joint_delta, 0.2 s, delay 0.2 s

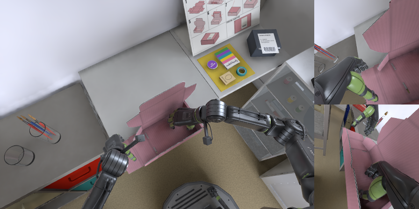R joints 43 35 -49 107 55 -70 1, 470 -84 17, 0 0 -100, 62 78 0, 49, tips 15 15 125, 20 79 125, 4 79 125, -13 80 121, -27 82 109. L joints 60 45 -63 109 50 -82 69, 498 161 56, -15 -20 -97, -97 -15 18, 80, tips 15 8 124, 21 -86 126, 4 -87 126, -12 -86 121, -28 -96 107. Torso joints 387. Base. Camera 286 116 903, 34 -17 -92, -49 -87 -2

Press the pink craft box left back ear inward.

R496497492489495498497506t500499500i500506500m500502502r500500500l500501499 L472535517490500620418475t500484501i500511500m500511500r500511500l501519502 B500500500
